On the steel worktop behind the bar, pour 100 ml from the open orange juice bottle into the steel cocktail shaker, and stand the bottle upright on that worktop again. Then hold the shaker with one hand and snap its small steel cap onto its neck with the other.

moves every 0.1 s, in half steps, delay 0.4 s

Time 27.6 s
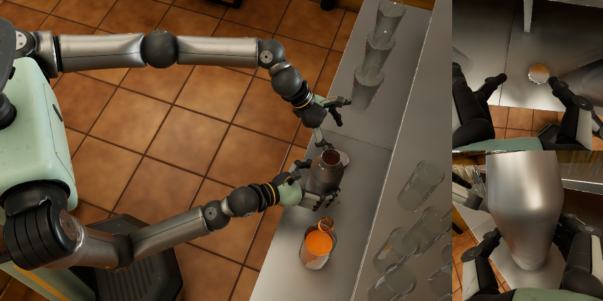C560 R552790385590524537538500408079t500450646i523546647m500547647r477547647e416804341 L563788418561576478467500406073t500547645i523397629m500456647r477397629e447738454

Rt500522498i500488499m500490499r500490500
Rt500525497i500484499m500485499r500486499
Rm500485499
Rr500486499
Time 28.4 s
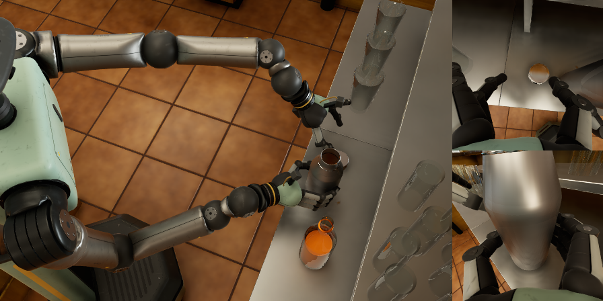C560 R552790385590524537538500408075t500452645i523544647m500544647r477545647e416804341 L563788418561576478467500406073t500547645i523397629m500456647r477397629e447738454

hold
hold
R496492499
R496488494 L496498499
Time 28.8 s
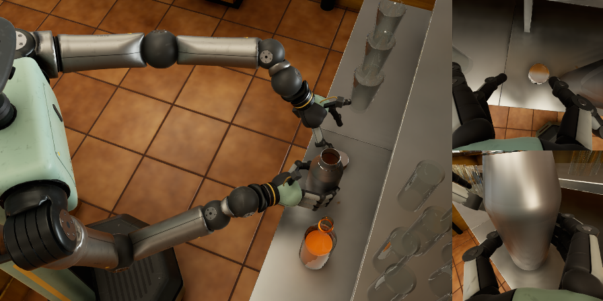C560 R552790385590524537538500408075t500452645i523544647m500544647r477545647e416804341 L563788418561576478467500406073t500547645i523397629m500456647r477397629e447738454

R493486485 L498506487
R487488476 L499518472
R485492471 L501530462
R486498474 L503536461
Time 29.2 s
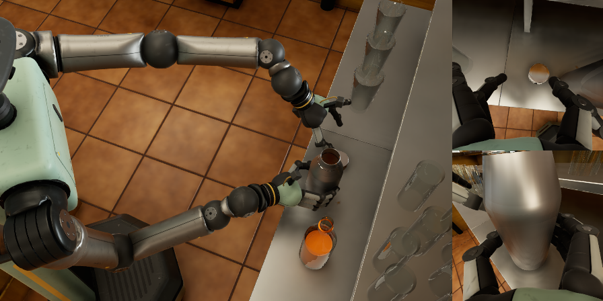C560 R551790385590524537538500408075t500452645i523544647m500544647r477545647e416805341 L563788418561576478467500406073t500547645i523397629m500456647r477397629e447738454

R490502481 L504536472
R495504492 L504534484
R496504499 L502534494
R496502501 L499528497
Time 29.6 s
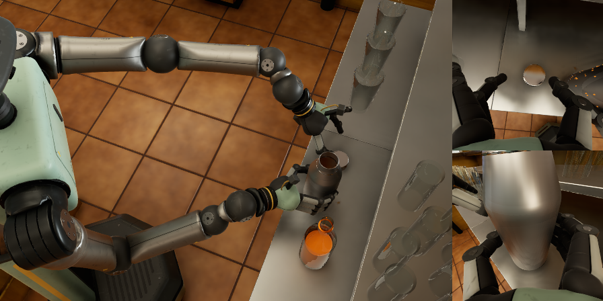C560 R549789379590524537538500408075t500452645i523544647m500544647r477545647e414805338 L564794411560577478466500406073t500547645i523397629m500456647r477397629e448739447

L497514501
L496502501
hold
hold
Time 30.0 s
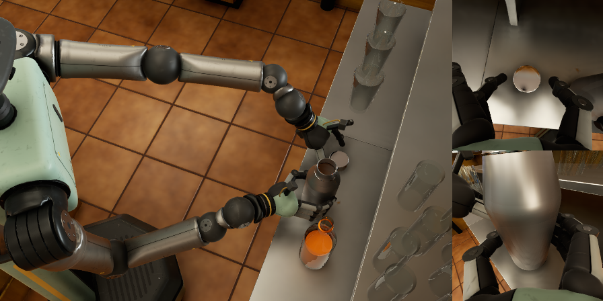C560 R549790378590524537538500408075t500452645i523544647m500544647r477545647e413806337 L566801409560577478467500406073t500547645i523397629m500456647r477397629e448740441

hold
L493496502
L491496501
hold
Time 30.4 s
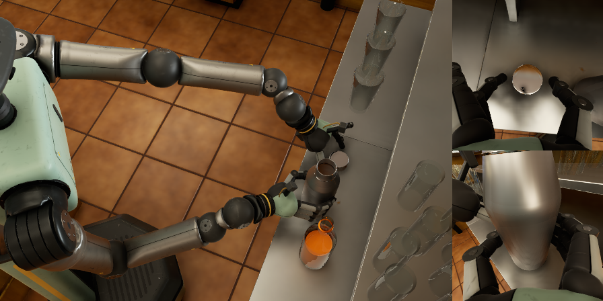C560 R549790378590524537538500408075t500452645i523544647m500544647r477545647e413806337 L566803409561577478467500406073t500547645i523397629m500456647r477397629e448740441

hold
hold
L495502502t500498500m500503500
L494508504t500494500m500507500
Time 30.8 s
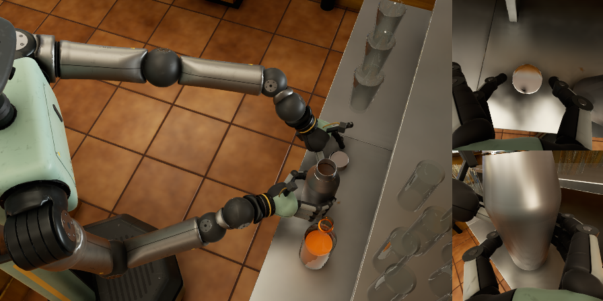C560 R549790378590524537538500408075t500452645i523544647m500544647r477545647e413806337 L566803409561577478467500406073t500547645i523397629m500456647r477397629e448741442

Lt500491500m500510500
Lt500489500m500511500
Lt500489500m500511500
L494498500t500489500m500505500
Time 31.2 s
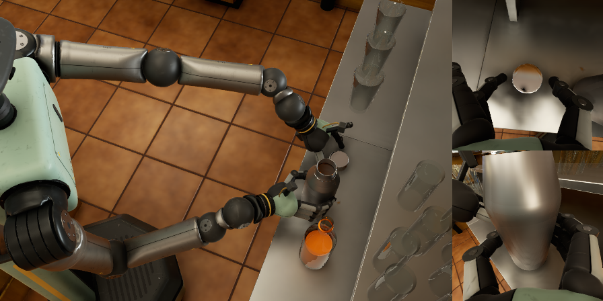C560 R549790378590524537538500408075t500452645i523544647m500544647r477545647e413806337 L566804409561577478467500406069t500545645i523397629m500458647r477397629e448741442

Lt500499500m500501500
Lt500498499i500502501m500506499r500502501
Lt500496498i500505504m500513497r500505504
Lt500492498i500506505m500516496r500506505
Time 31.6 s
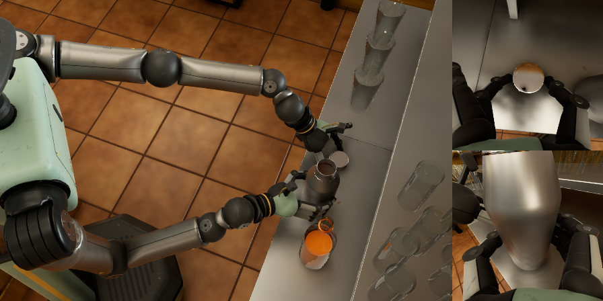C560 R549790378590524537538500408075t500452645i523544647m500544647r477545647e413806337 L566804409561577478467500406050t500535645i523397629m500468647r477397629e448742442

Li500506505m500514497r500506505
Lt500490498i500506505r500506505
Li500506505r500506505
Li500507505r500507505
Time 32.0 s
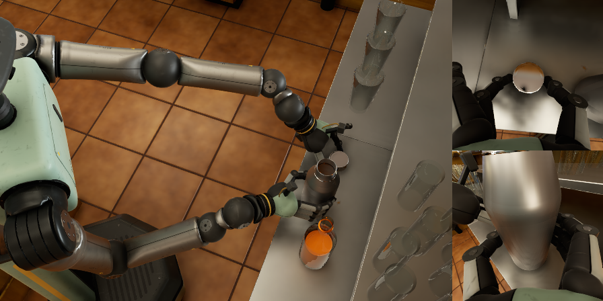C560 R549790378590524537538500408075t500452645i523544647m500544647r477545647e413806337 L566804409561577478467500406048t500536645i523400631m500469646r477400631e448742442

L496494501i500507504r500507504
R497498501 L494478500t500491499i500507504m500514497r500507504
L492456499i500507504r500507504
L491428501i500507504r500507504
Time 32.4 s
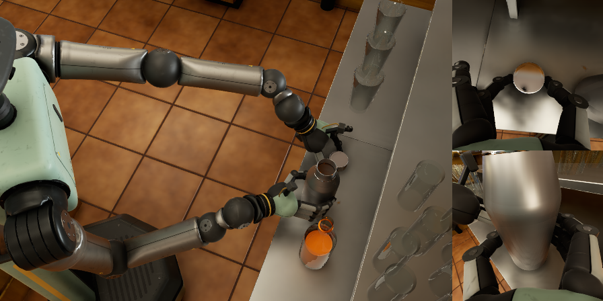C560 R549790378590524537538500408075t500452645i523544647m500544647r477545647e413806337 L566804409561577478467500406048t500535645i523408637m500470646r477408637e448742442

R497500501 L490406498i500507504r500507504
L488396493502502501500
L484392490502506501500
L479392488500512500500
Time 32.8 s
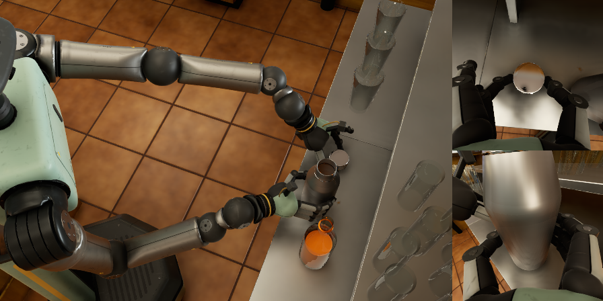C560 R549790378590524537538500408075t500452645i523544647m500544647r477545647e413806337 L565795409561576478467500406048t500535645i523416642m500470646r477416642e448740445

L475392487500516500500
L471400481500518500500
L465404473500522500500
L458426470499518502500
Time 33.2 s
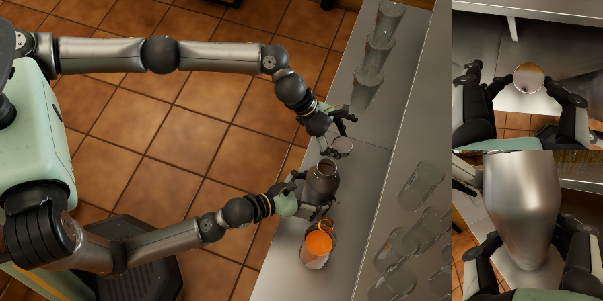C560 R549790378590524537538500408075t500452645i523544647m500544647r477545647e413806337 L563776407560577477464501407048t500535645i523421645m500470646r477421645e449731447

L451448465499514502500
L448478460
L447496458500504500500
L452508463e497528509
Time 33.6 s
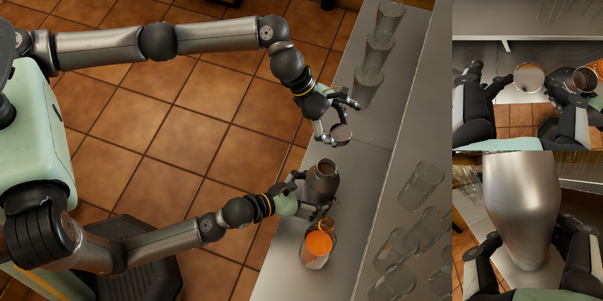C560 R549790378590524537538500408075t500452645i523544647m500544647r477545647e413806337 L556753401556576468450500414048t500535645i523421645m500470646r477421645e450721447

Re506500496 L463508472e497514509
L478504484
hold
hold
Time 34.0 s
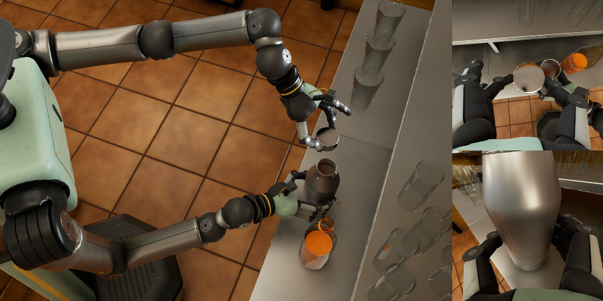C560 R549790378590524537538500408075t500452645i523544647m500544647r477545647e413805337 L546751393555576466447501416048t500535645i523421645m500470646r477421645e449726450

hold
hold
L496498501
L499498496
